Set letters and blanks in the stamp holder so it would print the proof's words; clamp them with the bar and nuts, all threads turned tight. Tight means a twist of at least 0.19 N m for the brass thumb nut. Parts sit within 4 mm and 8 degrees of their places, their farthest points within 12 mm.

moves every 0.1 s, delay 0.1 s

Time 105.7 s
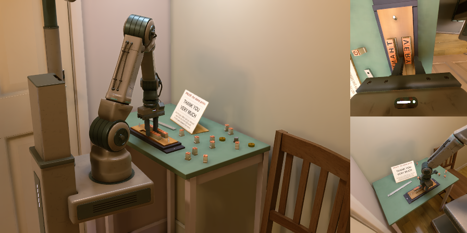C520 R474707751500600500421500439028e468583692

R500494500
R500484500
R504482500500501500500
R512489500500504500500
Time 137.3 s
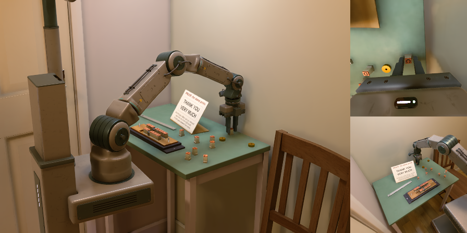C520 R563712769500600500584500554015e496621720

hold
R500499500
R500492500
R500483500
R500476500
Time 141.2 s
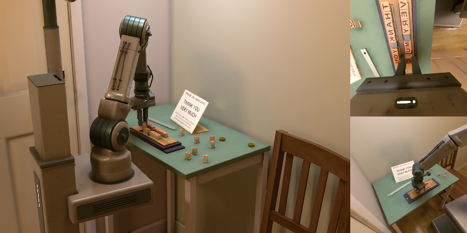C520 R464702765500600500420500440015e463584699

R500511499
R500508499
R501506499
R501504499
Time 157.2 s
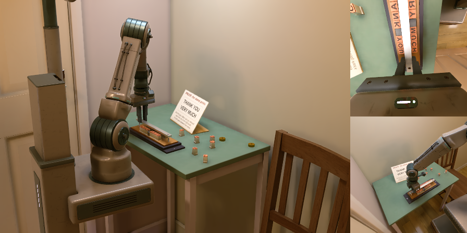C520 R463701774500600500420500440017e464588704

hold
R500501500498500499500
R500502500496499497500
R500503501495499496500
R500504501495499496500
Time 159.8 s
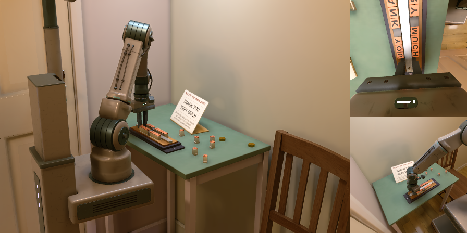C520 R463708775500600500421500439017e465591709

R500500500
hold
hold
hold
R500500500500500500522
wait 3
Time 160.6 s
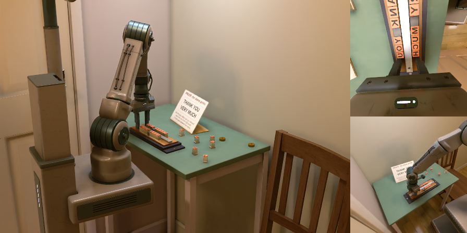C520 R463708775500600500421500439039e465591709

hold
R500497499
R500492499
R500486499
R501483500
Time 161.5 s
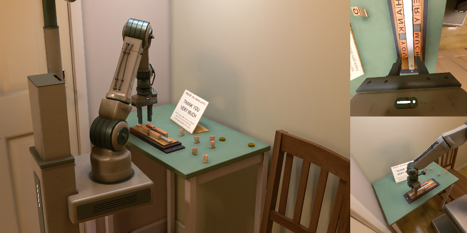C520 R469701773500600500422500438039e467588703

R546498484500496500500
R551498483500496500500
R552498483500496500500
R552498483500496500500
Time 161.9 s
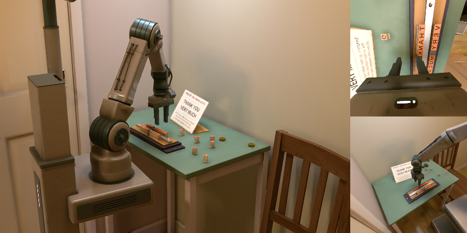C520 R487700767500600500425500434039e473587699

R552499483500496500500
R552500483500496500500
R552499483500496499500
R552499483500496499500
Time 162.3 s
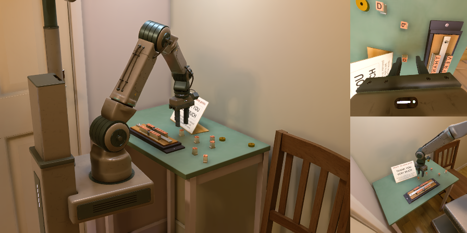C520 R510700759500600500429500429039e482589694

R552500483500496500500
R552501483500496500500
R552501483500496500500
R552500484500496500500
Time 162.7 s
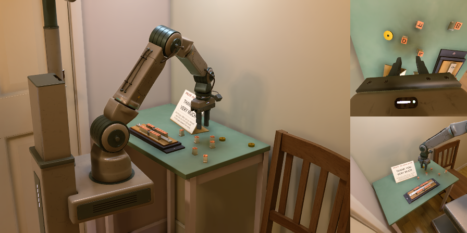C520 R533700752500600500434500425039e491592690

R552501483500496500500
R552502483500496499500
R552502483500496499500
R552503484500496500500
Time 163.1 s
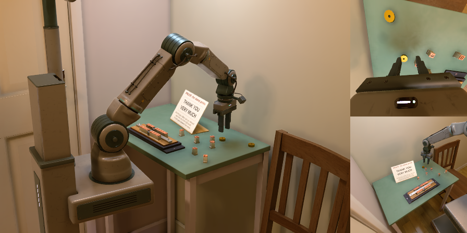C520 R558701744500600500439500421039e505601686

R550504484500496500500
R545504485500496499500
R535503489500497499500
R525504492
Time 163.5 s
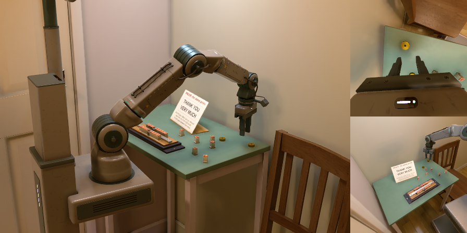C520 R576702738500600500443500418039e513609684

R514503496
hold
hold
hold
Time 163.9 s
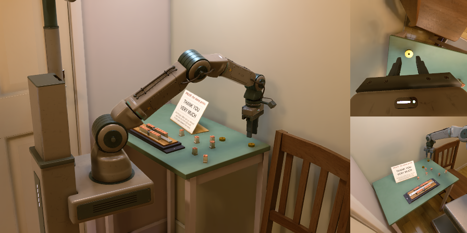C520 R581703736500600500444500417039e516614684

R500507499500496500500
R501515498500493500500
R501521498500494500500
R500522499500496500500
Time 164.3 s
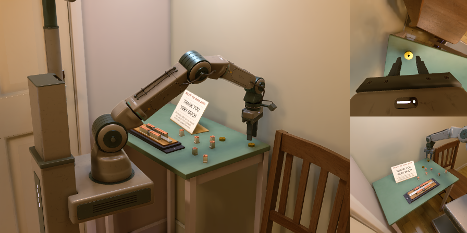C520 R581707736500600500449500414039e517615684

R500517500
R500512500
R500506500
hold
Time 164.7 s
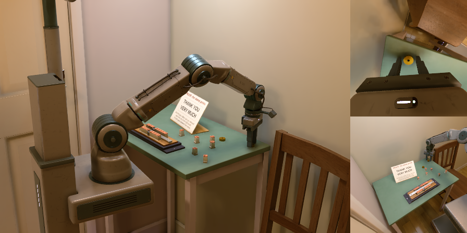C520 R581714736500600500451500413039e519618684

hold
R500500500500500500484
hold
hold
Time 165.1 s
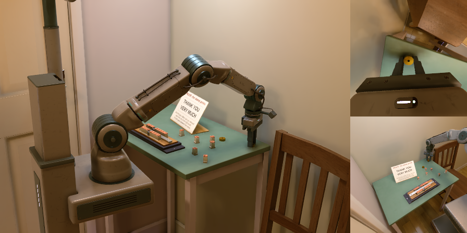C520 R581714736500600500451500413027e519618684

hold
R500498500
R500492500
R500483500
R500476500
R498474500
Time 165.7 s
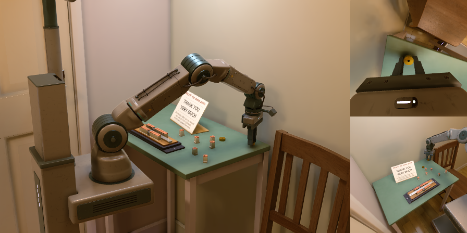C520 R581711736500600500451500413027e518617684

R491481500500496500500
R481490500500492500500
R469495499500487500500
R458496499499483500500
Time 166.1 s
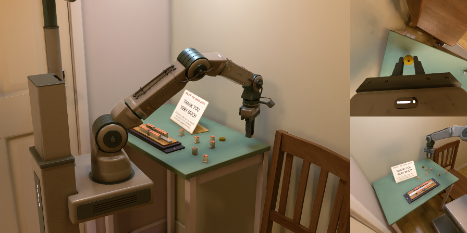C520 R577703736500600500456500410027e515611682

R450497499500480501500
R447498499500479501500
R446498498500478501500
R445498499499477500500
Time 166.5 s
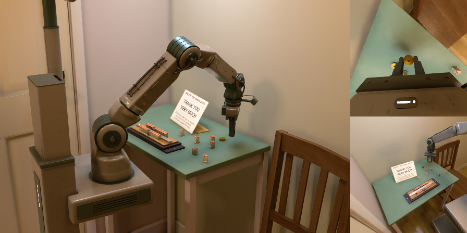C520 R557702736500600500483500401027e506599678

R445499499499477500500
R445500499500478501500
R446501498500478501500
R446501498500478501500
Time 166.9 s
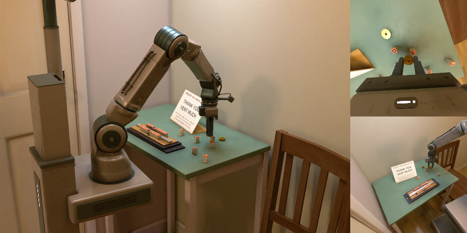C520 R533701735501600500517500402027e495590675

R446500499500478501500
R447500499500478501500
R450501499500479500500
R454502499500481500500
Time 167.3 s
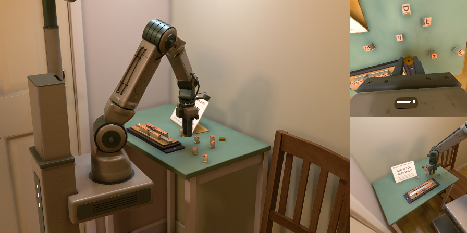C520 R510701735500600500549500413027e486584673

R464502500500485501500
R476502500500490501500
R489501500500495500500
R496500500
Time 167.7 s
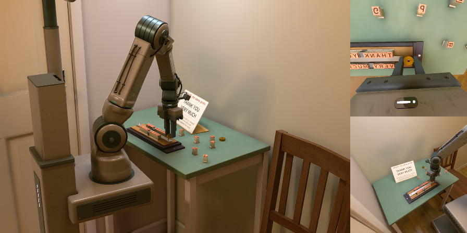C520 R494702735500600500567500426027e480581673

hold
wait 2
R500499500
R500501500
R500503500
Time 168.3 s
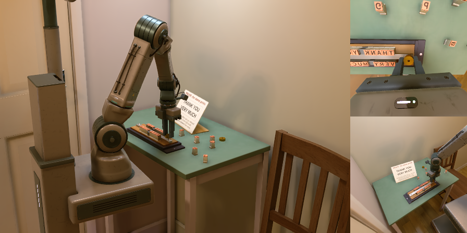C520 R493702735500600500568500427027e480581673

R500504500
R500504500
R500504500
R500503500
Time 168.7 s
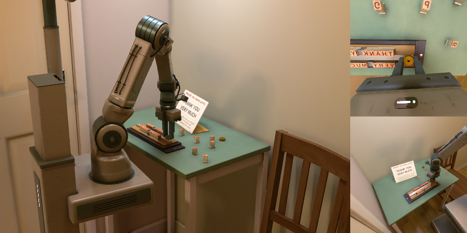C520 R493704735500600500568500427027e481582674

R500502500
R500502500
hold
hold
R500501500500515500500
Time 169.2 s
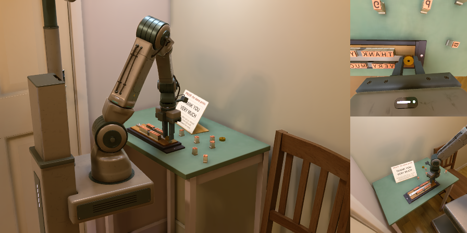C520 R493705735500600500568500427027e481582675

R500501500500531500500
R500501500500543500500
R500501500500551500500
R500500500500554500500
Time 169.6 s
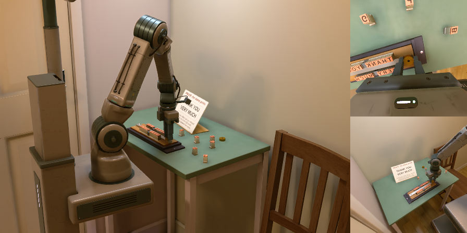C520 R493705735500600500536500407027e478581676

R500500500500554500500
R500500500500554499500
R500500501500554499500
R500500501501554500500
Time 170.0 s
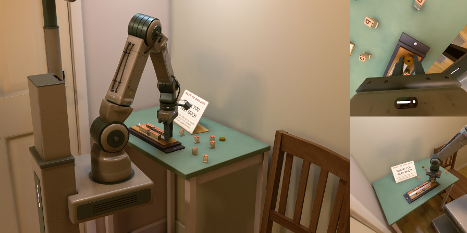C520 R493705735500600500458500409027e473580679

R500500501501554500500
R500500501500554499500
R500500501500554499500
R500500501501554499500
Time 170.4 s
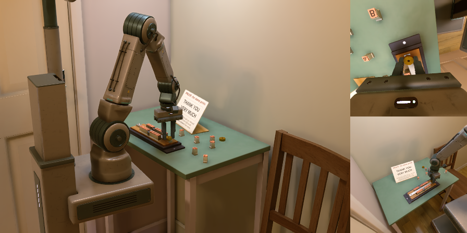C520 R493705734500600499405500468027e469579682

R500500501501554499500
R500500501501554499500
R500500501501554499500
R501500501500554499500
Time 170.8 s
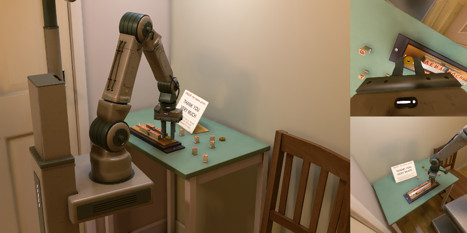C520 R493705734500600500411500546027e465579684

R501500501500554500500
R501500501500554500500
R501500501500553499500
R500500501500553499500
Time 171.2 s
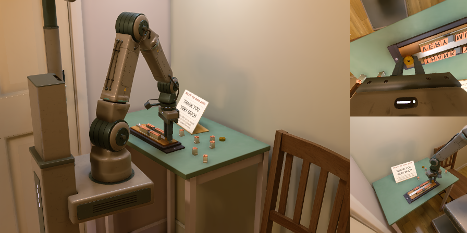C520 R493705734500600500471500596027e462579686

R500500501500554500500
R500500501500554500500
R500500501500554500500
R500500501500554500500
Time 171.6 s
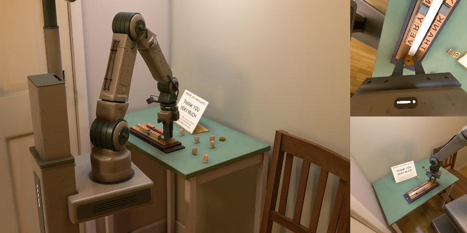C520 R493705735500600500549500587027e459579688

R500500501500554500500
R500500500500554500500
R500500500500552500500
R500500500500546500500e490501507
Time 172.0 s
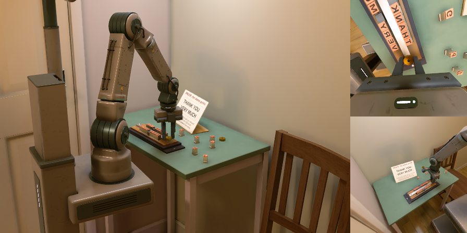C520 R493705735500600500597500525027e456579691

R500500500500538500500
R500500500500522500500
hold
R500500501500501500500
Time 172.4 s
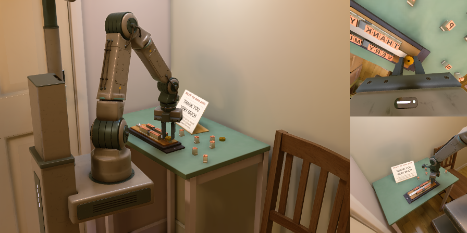C520 R493705735500600500596500472027e453580693

hold
hold
R499500500500500500510
hold
hold
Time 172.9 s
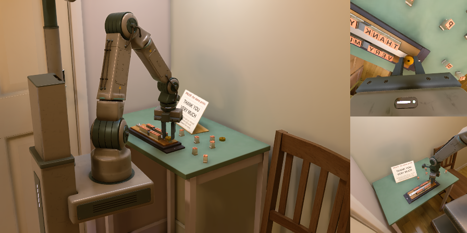C520 R493705735500600500596500471032e452580693

hold
R501500500500497500500
R500500500500485500500
R500500500500470500500
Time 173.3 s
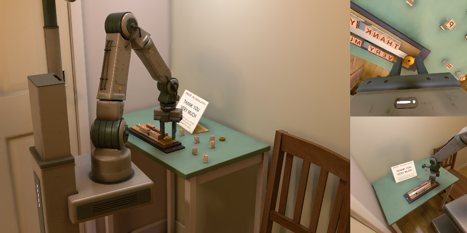C520 R493705735500600500596500472037e452580693

R500500500500458500500
R501500500500450500500
R501499500500447500500
R500499499500446500500
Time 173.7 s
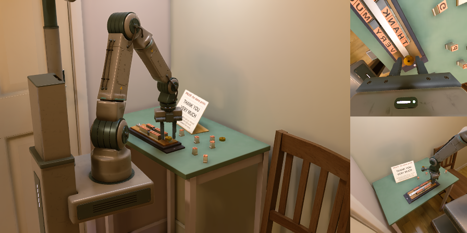C520 R493705735500600500596500529037e455579691

R500500499500446500500
R500501500500446500500
R500500500500446500500
R500500500500446500500
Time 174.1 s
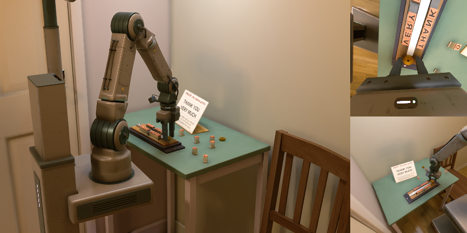C520 R493705735500600500545500589037e459579689

R500500499500447500500
R500500500500447500500
R500500500500446500500
R500500500499446500500
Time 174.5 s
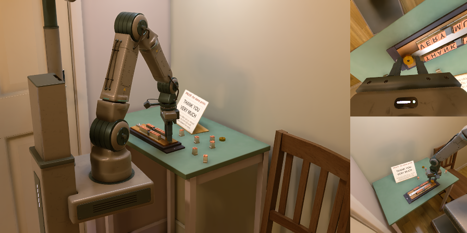C520 R493705735500600500468500595037e462579686

R500500499499446500500
R500500500500446500500
R500500500500446500500
R500500500499446500500
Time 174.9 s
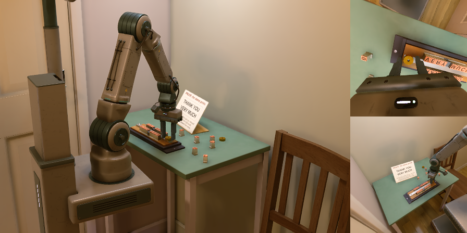C520 R493705735500600500409500542037e465579684

R500500499499447500500
R500500499500447501500
R500500500500446501500
R501500500500446500500
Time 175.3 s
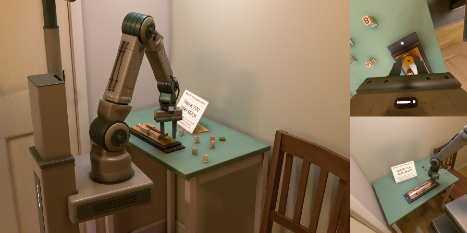C520 R493705735500600500407500464037e469579682

R500500500500446500500
R500500500500446500500
R500500500500446500500
R500501499500446500500
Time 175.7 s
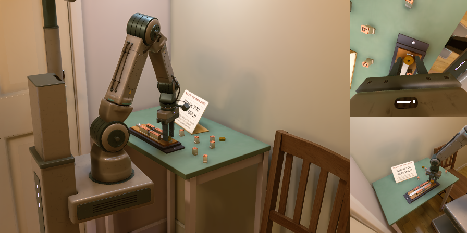C520 R493705735500600500461500408037e473580680

R500501499500446500500
R500500500499448500500
R500500500499454500500
R501500500500463500500
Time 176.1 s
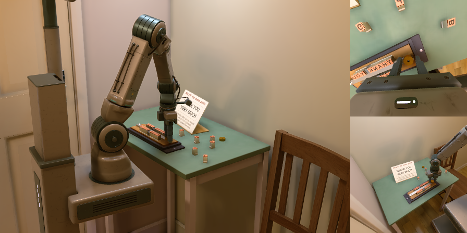C520 R493705735500600500539500408037e478581677

R500500500500478501500
R500500500
R500500500500499500500
hold
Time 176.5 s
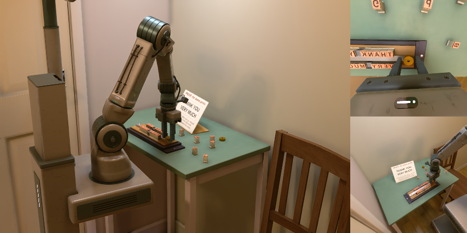C520 R493705735500600500569500427037e482582675

R500500500500501500486
R500500500
R500500500500500500500
hold
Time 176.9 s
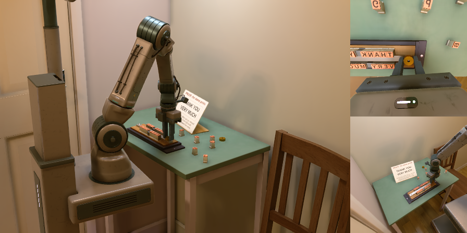C520 R493705735500600500568500427027e482582675

R500499500500502500500
R500499500500515500500
R500499500500530499500
R500499500501543499500
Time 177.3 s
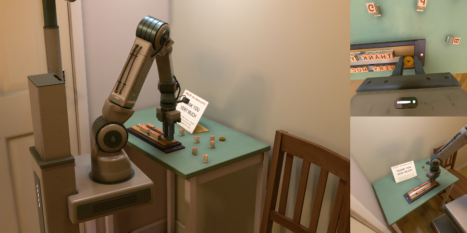C520 R493705735500600500557500418027e481582676

R500499500501550499500
R500499500500553500500
R500499500500554500500
R500499500500554499500
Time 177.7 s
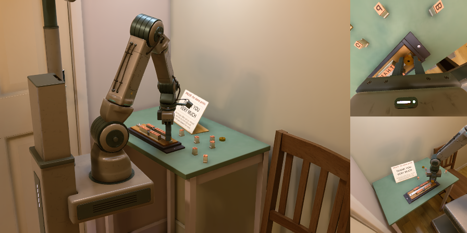C520 R493706735499600500476500403027e475580679

R500499500500553499500
R500499500500553499500
R500499501500554499500
R500499501501554499500
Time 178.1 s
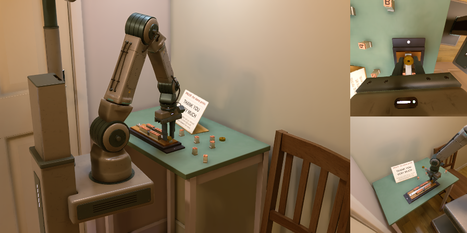C520 R493706735500600500419499441027e471580681

R500499501501554499500
R500499501501554499500
R500499501500554499500
R500499501500554499500
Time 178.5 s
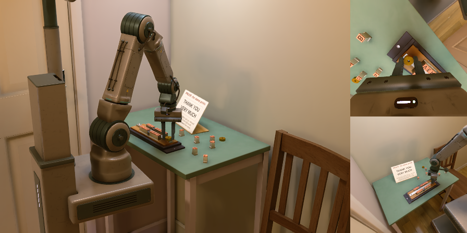C520 R493706735500600500402500517027e467579683

R500499501500554499500
R500499501500553499500
R500499501500553499500
R500499501500554499500
